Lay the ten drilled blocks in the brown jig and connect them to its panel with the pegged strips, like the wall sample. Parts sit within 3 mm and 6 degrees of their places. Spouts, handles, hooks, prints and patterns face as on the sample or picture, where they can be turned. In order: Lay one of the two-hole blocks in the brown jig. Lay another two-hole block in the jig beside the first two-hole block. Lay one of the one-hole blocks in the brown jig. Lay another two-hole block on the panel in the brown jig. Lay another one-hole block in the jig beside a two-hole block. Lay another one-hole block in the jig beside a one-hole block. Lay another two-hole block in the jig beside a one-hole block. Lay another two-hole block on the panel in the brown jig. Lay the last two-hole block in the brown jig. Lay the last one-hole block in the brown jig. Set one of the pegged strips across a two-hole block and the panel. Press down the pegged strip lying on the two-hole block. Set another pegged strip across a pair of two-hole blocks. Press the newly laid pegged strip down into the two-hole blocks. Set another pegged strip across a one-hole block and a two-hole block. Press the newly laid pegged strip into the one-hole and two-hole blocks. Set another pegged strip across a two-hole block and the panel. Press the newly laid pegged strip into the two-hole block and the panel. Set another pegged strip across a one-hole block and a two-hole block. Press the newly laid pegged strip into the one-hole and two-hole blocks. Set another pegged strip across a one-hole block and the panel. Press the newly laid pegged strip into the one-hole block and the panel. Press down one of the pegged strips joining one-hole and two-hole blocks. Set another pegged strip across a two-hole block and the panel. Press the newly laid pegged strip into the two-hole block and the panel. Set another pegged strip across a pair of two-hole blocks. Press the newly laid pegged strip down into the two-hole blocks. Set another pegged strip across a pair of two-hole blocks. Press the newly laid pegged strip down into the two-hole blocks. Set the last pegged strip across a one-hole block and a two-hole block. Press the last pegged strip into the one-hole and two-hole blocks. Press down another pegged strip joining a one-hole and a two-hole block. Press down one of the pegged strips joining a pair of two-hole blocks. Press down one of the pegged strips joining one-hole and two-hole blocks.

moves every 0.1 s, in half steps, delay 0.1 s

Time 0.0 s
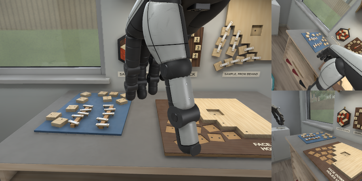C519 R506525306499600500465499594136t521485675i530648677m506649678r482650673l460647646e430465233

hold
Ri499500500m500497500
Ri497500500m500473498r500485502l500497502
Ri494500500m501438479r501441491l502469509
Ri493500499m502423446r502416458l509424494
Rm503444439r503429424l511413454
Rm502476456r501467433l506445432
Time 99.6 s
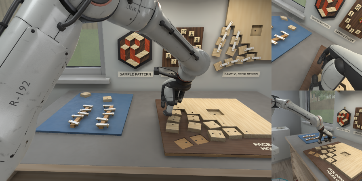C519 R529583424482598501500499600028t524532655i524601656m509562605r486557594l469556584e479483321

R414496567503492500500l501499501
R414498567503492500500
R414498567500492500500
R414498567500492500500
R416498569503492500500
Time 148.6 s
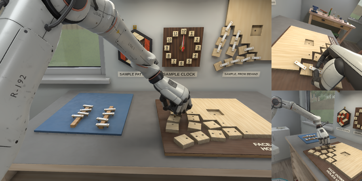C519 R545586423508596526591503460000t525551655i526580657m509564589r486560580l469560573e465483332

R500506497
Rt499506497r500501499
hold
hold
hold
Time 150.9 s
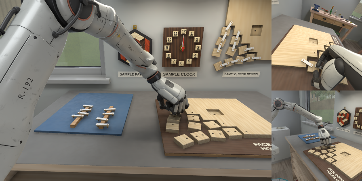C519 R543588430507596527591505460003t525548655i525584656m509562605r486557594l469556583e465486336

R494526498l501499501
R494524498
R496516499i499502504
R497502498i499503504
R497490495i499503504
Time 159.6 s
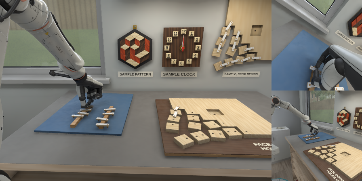C519 R436590455498600501526500597000t524551655i526579657m509563590r486558581l469558573e438478330

R501496498
R501482498r499502499
R507464495500502500500
R527450485502516501500
R548452477502528501500
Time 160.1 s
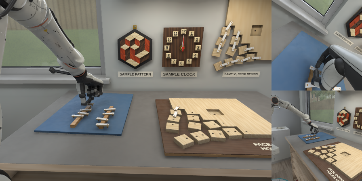C519 R438584453498600501530499595000t524551655i526579657m509564589r485561579l469559572e439476326

R567464469499534502500
R577480464499538502500
R580492463500538500500
R581496462500538500500
R582498460497536500500
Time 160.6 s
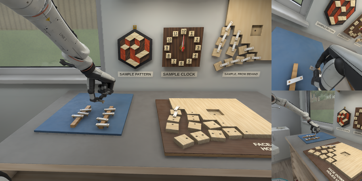C519 R458579445496600503560500580000t524551655i526579657m509564589r485561579l469559572e442472320

R582498460497536500500
R581500462498538499500
R581498462498538499500
R581498462497536500500
R579498460497536500500
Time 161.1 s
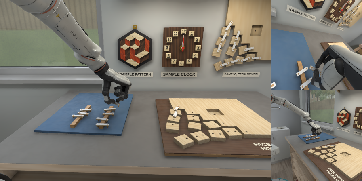C519 R479579435495600503583502555000t524551655i526579657m509564589r485561579l469559572e445472317

R582500460498538499500
R581500462498538499500
R581500462497538500500
R582498460497538500500
R581498462497536500500
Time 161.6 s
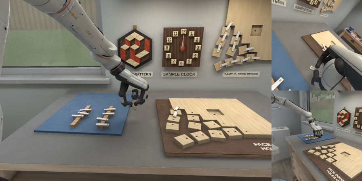C519 R501579425495600504597504523000t524551655i526579657m509564589r485561579l469559572e450472318

R581500462497536500500
R581500462497538500500
R579500460497538500500
R578500462497536500500
R580500463498536499500
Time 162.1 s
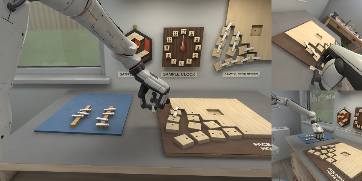C519 R523579415494600504599507489000t524551655i526579657m509564589r485561579l469559572e457475322

R577504464497534500500
R571510464497532500500
R551516474497526500500
R531520483498518499500
R511512493
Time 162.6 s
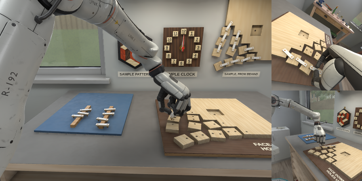C519 R539583408494600504593508463000t524551655i526579657m509564589r485561579l469559572e464480327

R502504497
R498498499
hold
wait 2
R497498498
hold
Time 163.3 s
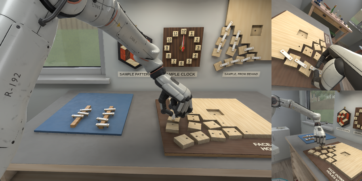C519 R539583407494600504593507463000t524551655i526579657m509564589r485561579l469559572e464480328

hold
hold
R497506498500502500500
R495514496t502508496i501495498
R497516498499502502500
R498510499
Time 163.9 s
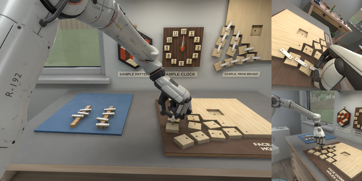C519 R539586407494600503592507462000t525551655i526580658m509564589r485561579l469559572e465481329

R500508497
R500506497
hold
R497504498
R497502498t500506497i501493496
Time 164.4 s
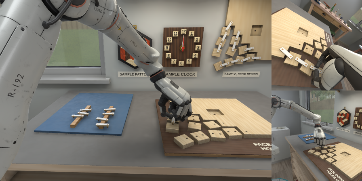C519 R539587407494600503592507461000t525552654i526580658m509564589r485561579l469559572e465481329

hold
Rt500505498i501494497
Rt500502499i500498499
Rt500499500i500501500
Ri500502500
Rt500497500i500502500
Rt500497500i500503500
Ri500503500
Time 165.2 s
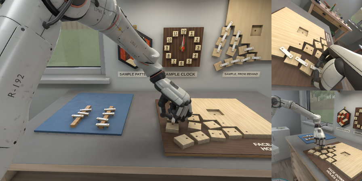C519 R539588407494600503592507461002t525550654i526583658m509564589r485561579l469559572e465481329

Rt501500500
R498496499t500500501i500502500m500499506r500498505l501498503
R497488500i499501499m500499508l501496505
R495480506501500498500t499500500i499500499m499499508r501498510l500499506
R486482522t499500500m499500509r501499507l500499504
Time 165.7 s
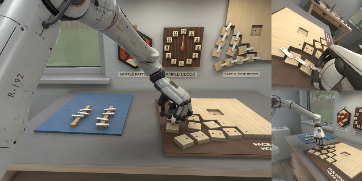C519 R538586408494600504592507462004t525548655i525586657m509562596r486558585l469556577e465481329

R477492536500500497500m500499508r500500505
R482504529i500499500m500499505r499500503l501500502
R494512508m500500503r499500503l501500502
R500518497m500501502l501500502
R497522498r500499502l500500502
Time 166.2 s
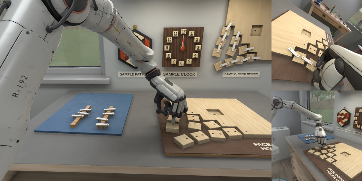C519 R536587413496600503592505462003t525548655i525584656m509561604r486558592l470556581e464483333

R494524498l500500503
R494528498
R494528498i499503504
R494524498i499504505l501499501
R495510496i499506506
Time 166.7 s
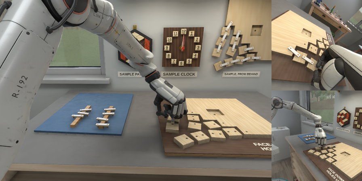C519 R536589414497600504592504462001t525549655i526581653m509562605r486557594l469556584e464484333

R497494495i498507507
R497480490i498507506
R498470480i498506504
R491476460i500501500
R483492446i501498498
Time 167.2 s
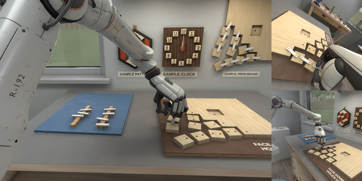C519 R535584410495600503592505462005t525548655i524588660m509562605r486557594l470555585e463480329

R485504458i501497497
R492510478
R498520493i500498499
R498528499
R496526499
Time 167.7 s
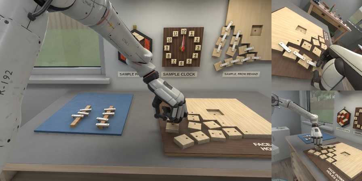C519 R533587404495600504592506462004t524548655i525585657m509562605r486557594l470555585e461478325

R494524498
R493524499
Ri499502503
Ri499503504
hold
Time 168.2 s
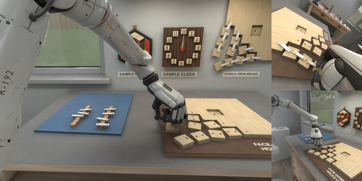C519 R533588404497600504592504461003t525549655i526583654m509562605r486557594l470555585e462478326

R493518499i499503505
R496510499
R496498499i499503506
R497488498
R497478498t500498500i499505504
R487476500499494502500i499504501
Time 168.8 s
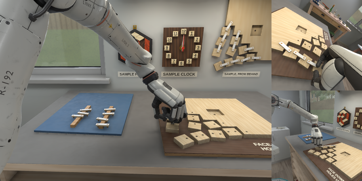C519 R532587404496600503592505461004t525549655i525586660m509562605r486557594l470555585e461478325

R471476505500486500500i500500498
R447484509500476500500i500498497
R432492513502468501500
R426496513502462501500i500499498
R426496513503460500500
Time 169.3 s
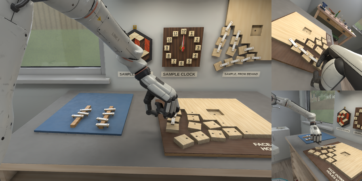C519 R523583406495600503597505477006t524547655i525587658m509562605r486557594l470555585e456474320

R426496513503462500500
R423498514502462501500
R426500513502464501500
R426500513502462501500
R428498515502462501500
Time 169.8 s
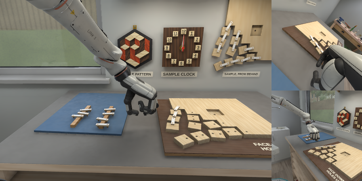C519 R501583410495600502598505517006t524547655i525586656m509562605r486557594l470555585e447469310

R428498515502462501500
R428498515502462501500
R426498513502462501500
R425498515502462501500
R428498515504462501500
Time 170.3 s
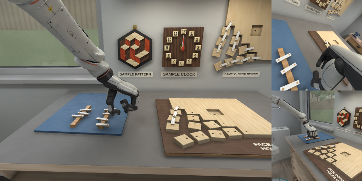C519 R481582414496600500586504550006t524547655i525587656m509562605r486557594l470555585e443467303

R428498515504462501500
R427500512502462501500
R426498516502462501500
R428500515502462501500
R428500515502464501500
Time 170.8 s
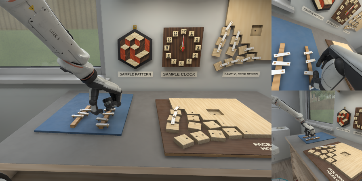C519 R461582419497600501563502578006t524547655i525587656m509562605r486557594l470555585e441466300

R428498515502462501500
R426498516502462501500
R428500515503462500500
R428504515503462500500
R430508514502464501500
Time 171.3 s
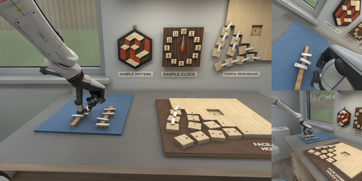C519 R443583422498600500535500594006t524547655i525587656m509562605r486557594l470555585e440466300

R446514511502470501500
R467520507502478501500
R485514503
hold
R500500500500500503500
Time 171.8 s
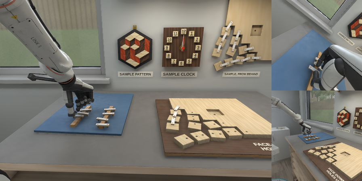C519 R431586425499600501512499599006t524547655i525587656m509562605r486557594l470555585e439467304

hold
hold
hold
R501498498
R504498498
hold
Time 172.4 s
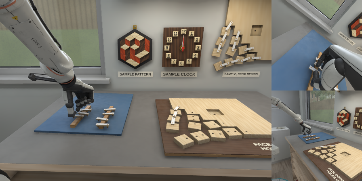C519 R431586425498600501512500599006t524547655i525587656m509562605r486557594l470555585e439467304

hold
hold
R502506504
R502512507500502500500
R503516505
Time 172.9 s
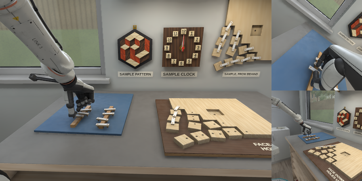C519 R431587425498600501512500599006t524547655i525587656m509562605r486557594l470555585e439467305

R502514501
R501510498
R501506498
hold
hold
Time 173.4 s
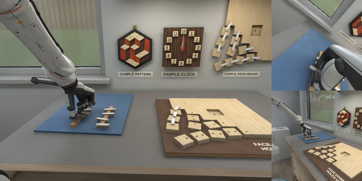C519 R431590426498600501513499599006t524547655i525586656m509562605r486557594l470555585e439468307

Ri500500501
Rt500503500i500498501
Rt500505500i500496501
Ri500496501
Rt500504500i501495500
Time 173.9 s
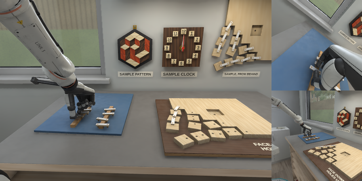C519 R431590426498600501513499599001t525550655i525583656m509562605r486557594l470555585e439468307

Rt500503500i501495500
Rt500503500i501495500
Rt500500499i500499499
Rt500502497i500497497m500500498r500500498l500501498
Rt501505496i501495496m500499495r500500496l501500496
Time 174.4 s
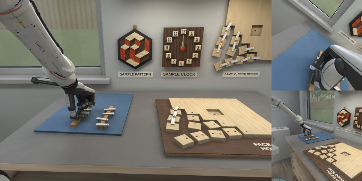C519 R431591426498600501513500599000t524551655i526580657m509562605r486557594l470555585e439468307

Rr500500496l501501496
Rt501507498m500500495r500500496l501501496
Rm500500495r500500496l501501496
Rr500501496
Rm500500496r500501496l500501497
